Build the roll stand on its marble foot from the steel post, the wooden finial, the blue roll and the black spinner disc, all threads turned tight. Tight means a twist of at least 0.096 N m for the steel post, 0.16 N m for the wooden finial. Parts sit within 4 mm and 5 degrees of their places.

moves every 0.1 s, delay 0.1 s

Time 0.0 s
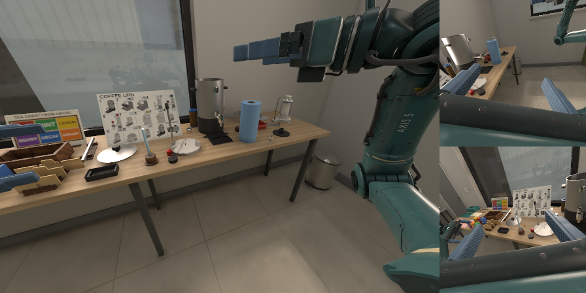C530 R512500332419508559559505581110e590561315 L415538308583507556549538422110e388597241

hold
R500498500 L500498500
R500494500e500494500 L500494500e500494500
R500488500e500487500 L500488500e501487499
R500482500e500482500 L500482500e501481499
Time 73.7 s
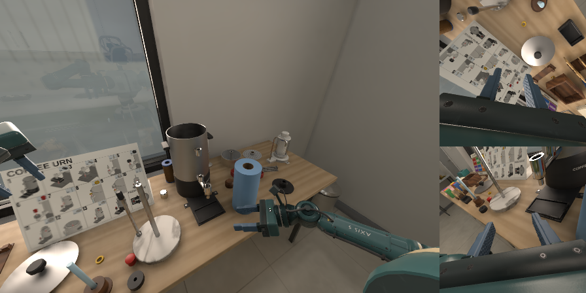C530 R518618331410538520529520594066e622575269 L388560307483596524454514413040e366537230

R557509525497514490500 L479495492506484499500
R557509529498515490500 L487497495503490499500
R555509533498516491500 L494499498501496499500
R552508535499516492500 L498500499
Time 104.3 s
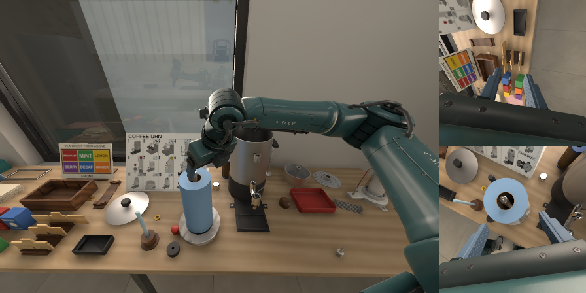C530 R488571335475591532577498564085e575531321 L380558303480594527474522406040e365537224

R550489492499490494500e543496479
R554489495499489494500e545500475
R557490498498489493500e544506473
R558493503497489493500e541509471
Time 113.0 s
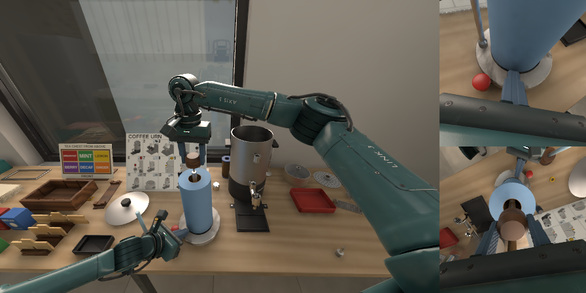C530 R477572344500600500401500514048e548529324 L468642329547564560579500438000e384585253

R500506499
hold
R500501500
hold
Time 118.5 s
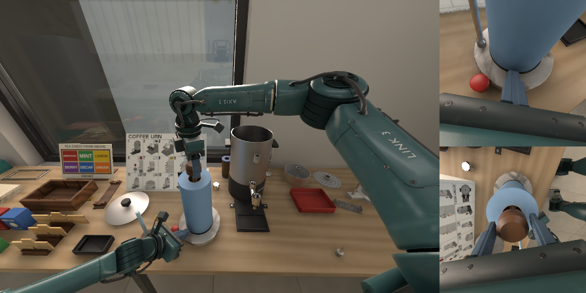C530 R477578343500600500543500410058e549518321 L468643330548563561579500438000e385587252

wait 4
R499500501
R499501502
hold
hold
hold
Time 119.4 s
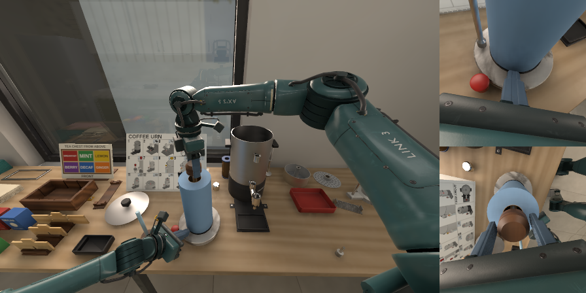C530 R477578343500600501543500410058e548518321 L468643330548563561579500438000e385587252

R500500500500478500500
R500500500500455500500
R500501501500448500500
R500501501499447499500
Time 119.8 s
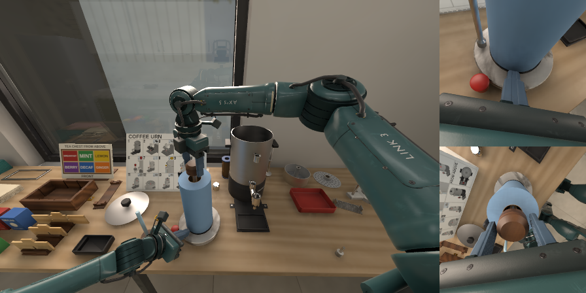C530 R477578343500600501577501436058e549519322 L468643330548563561579500438000e385587252

R500501501500447499500
R499501501500447500500
R500501501500447500500e501504501
R500501501500447500500
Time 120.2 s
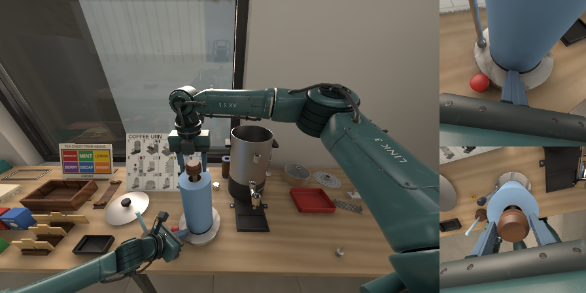C530 R477578343500600501598500521058e549523323 L468643330548563561579500438000e385587252

R500500501500447500500
R500501501499448500500
R500501500499447500500
R499501500500447500500
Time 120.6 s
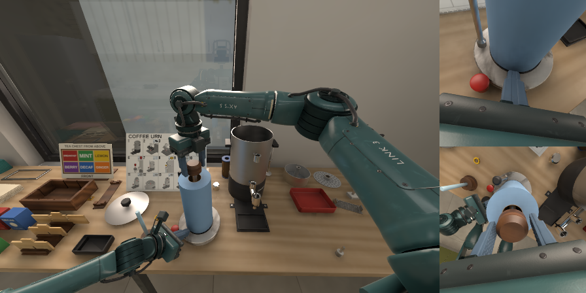C530 R477578343500600500560500580058e549525323 L468643330548563561579500438000e385587252

R499500501501447500500
R499500501500447500500
R500501501500446499500
R500501500500447500500
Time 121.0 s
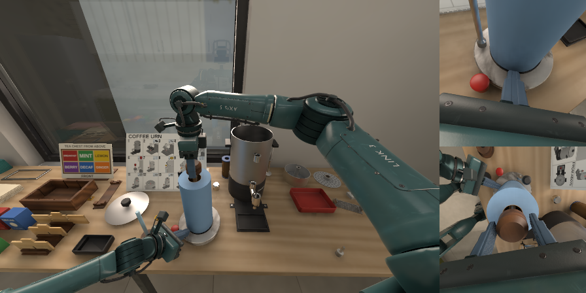C530 R476578343500600500483500599058e549528324 L468643330548563561579500438000e385587252

R500501500500448500500e500502501
R500501501500447500500
R499501501500447500500
R500501500499446500500
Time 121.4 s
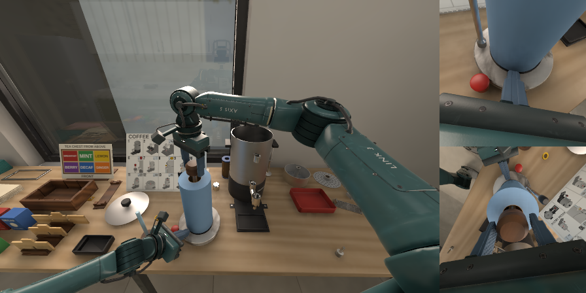C530 R476578343499600500417499556058e550530325 L468643330548563561579500438000e385587252

R500500501500448499500
R500500501500448500500
R499501500499447500500
R500501501500447500500
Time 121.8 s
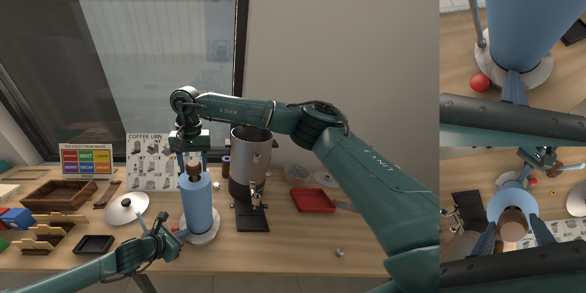C530 R476578343499600500405499469058e549533325 L468643330548563561579500438000e385587252

R500501501500447500500
R500501500500451500500
R499500500500470500500
R500500501
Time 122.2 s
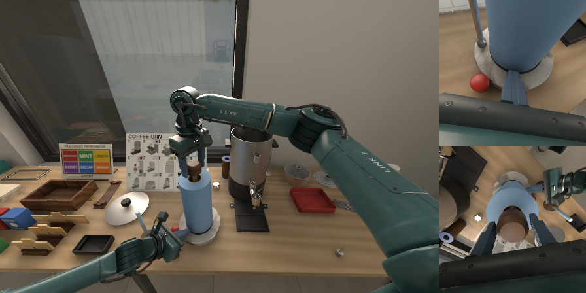C530 R476578343499600500444499417058e549535325 L468643330548563561579500438000e385587252

hold
R500501501500500500482
hold
hold
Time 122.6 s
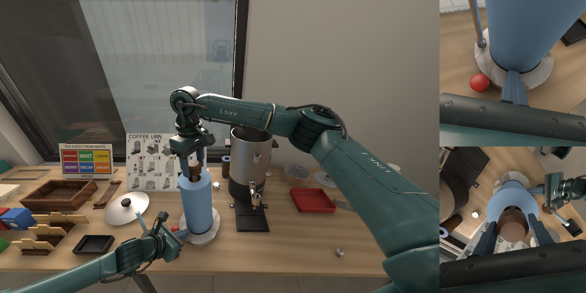C530 R476578343499600500445500416050e549535325 L468643330548563561579500438000e385587252

hold
R500500501500504500500
R500500501500523500500
R499500501500543500500e500494499
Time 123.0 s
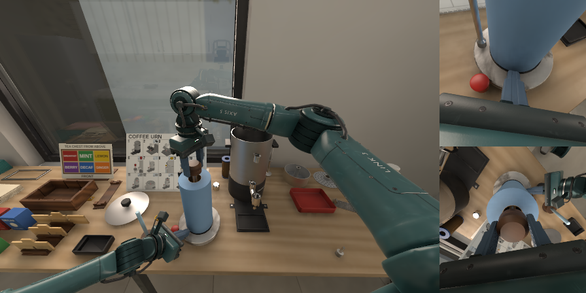C530 R477578343499600500433499425049e549534325 L468643330548563561579500438000e385587252

R499500501500552500500
R500500501500554500500
R500500501500553500500
R500500501500553500500
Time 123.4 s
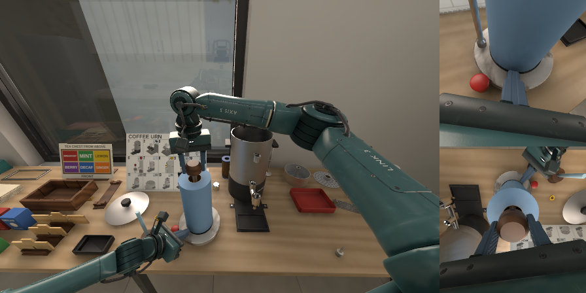C530 R477578343499600500401499486049e549533325 L468643330548563561579500438000e385587252

R499500501500554500500
R499500501500554500500
R500501500500554500500e501491498
R500501500500553500500
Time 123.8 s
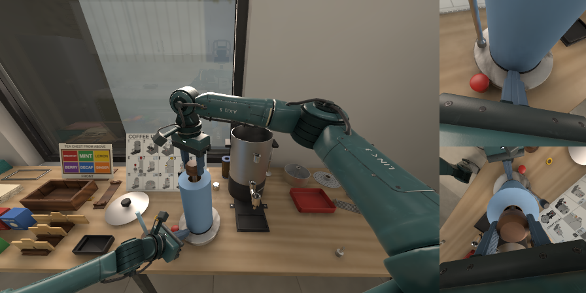C530 R476578343500600500429499570049e549530325 L468643330548563561579500438000e385587252

R500501501500553500500
R499501501500553500500
R499501501500554500500
R500501501500554500500
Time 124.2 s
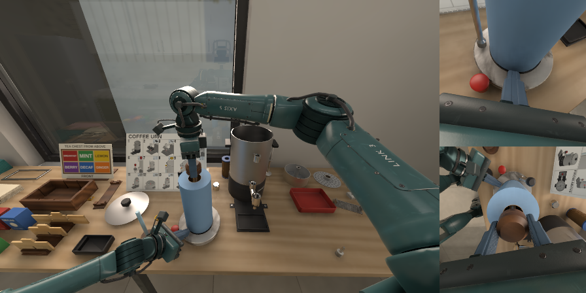C530 R476578343500600500502500600049e549528324 L468643330548563561579500438000e385587252

R500501501500554500500
R500501501500553500500
R499501500500554500500
R499501500500554500500
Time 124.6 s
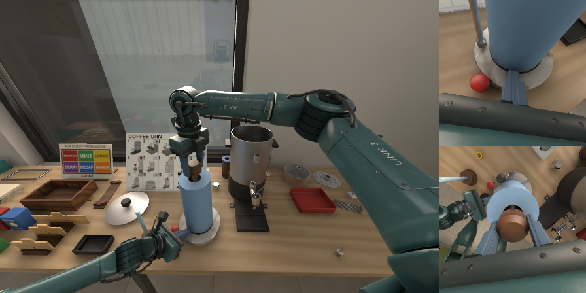C530 R477578343500600500575500566049e549526324 L468643330548563561579500438000e385587252

R500501501500553500500
R500501501500554500500e499490497
R499501501500554500500
R499501501500553500500
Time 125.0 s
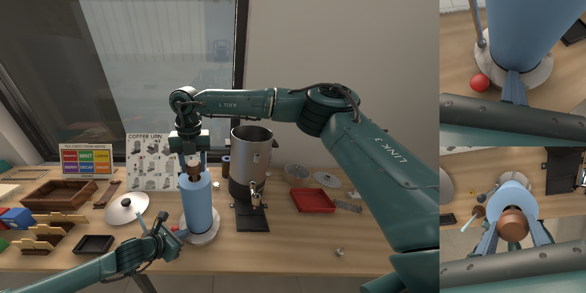C530 R477578343500600500600500501049e549523323 L468643330548563561579500438000e385587252

R500501500500553500500
R500501500500554500500
R499501501500553500500
R499501501500549500500
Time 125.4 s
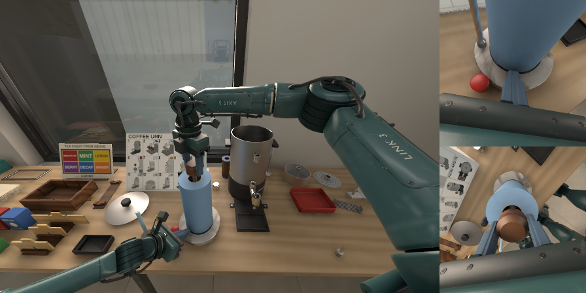C530 R477578343500600500569500428049e549520322 L468643330548563561579500438000e385587252

R499501501500531500500
R499500500500511500510
hold
hold
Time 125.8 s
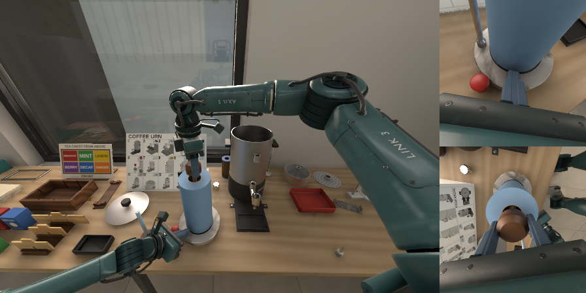C530 R476578343500600500537500407053e548518321 L468643330548563561579500438000e385587252

R500501501
hold
hold
R500500501
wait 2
R500501501500477500500
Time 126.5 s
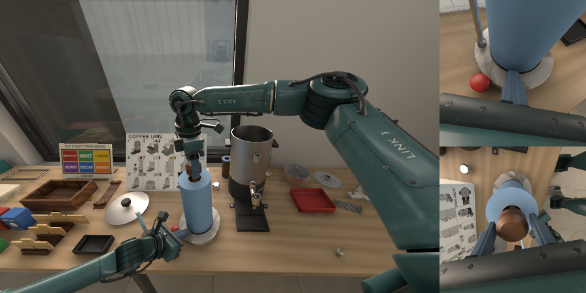C530 R477578343500600500538500407059e548518321 L468643330548563561579500438000e385587252

R500501501500455500500
R500501501500447500500
R500501501500447499500
R500501501500447499500
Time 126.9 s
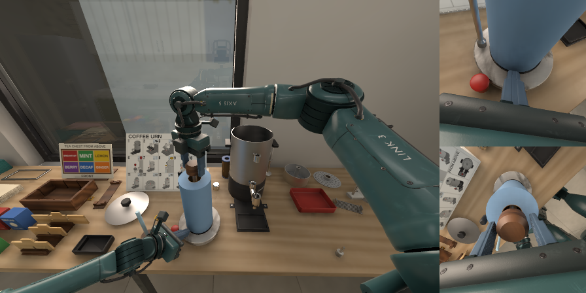C530 R477578343500600500586500449059e549521322 L468643330548563561579500438000e385587252

R499500501500447500500
R500500501500447500500
R500501500500447500500e501503501
R500501501500447500500
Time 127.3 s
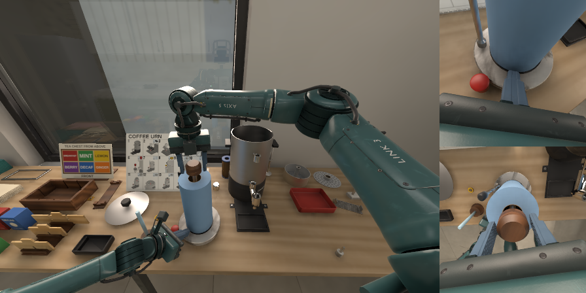C530 R477578343501600501596499528059e549524323 L468643330548563561579500438000e385587252

R500500501499447500500
R500501501499446500500
R499501501500446500500
R500501501500447500500
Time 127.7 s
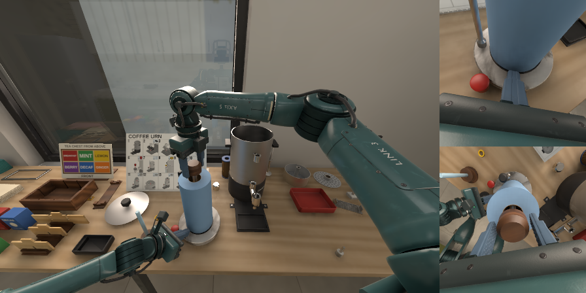C530 R477578343500600500537500593059e549527324 L468643330548563561579500438000e385587252

R499501500500446500500
R500501501500447500500
R500500501500446500500
R500501501500447500500
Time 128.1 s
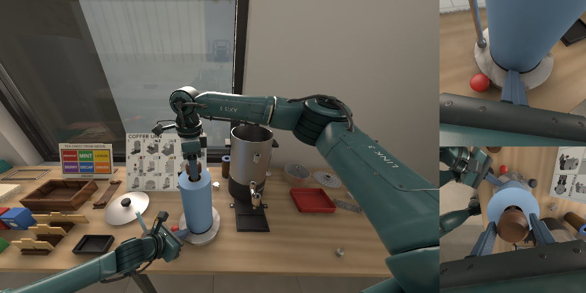C530 R477578343500600501466499594059e550529324 L468643330548563561579500438000e385587252

R499501500499447500500
R500500501499447499500e499501500
R500500501500446500500
R499501500500446500500
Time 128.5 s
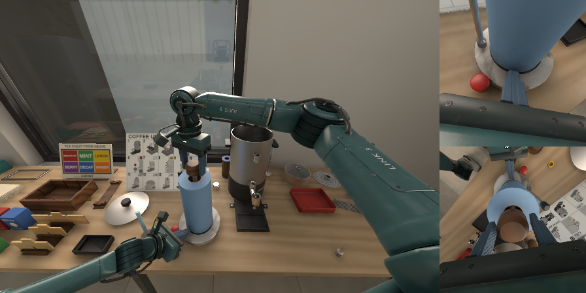C530 R477578343500600500408500540059e549531325 L468643330548563561579500438000e385587252

R500501501500447500500
R500501501500446500500
R500500501500446500500
R500500501500447499500
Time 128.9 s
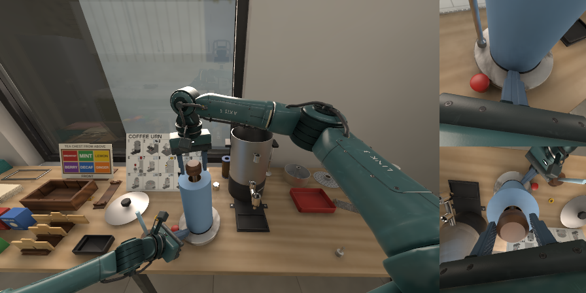C530 R477578343499600500408499460059e549533325 L468643330548563561579500438000e385587252

R500501501500451499500
R499501500500469500500
R499501500500489500500
hold
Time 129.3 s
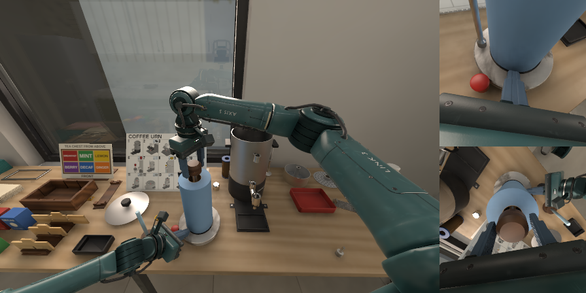C530 R476578343500600500445500417059e549534325 L468643330548563561579500438000e385587252

R500500501499500500482
hold
hold
hold
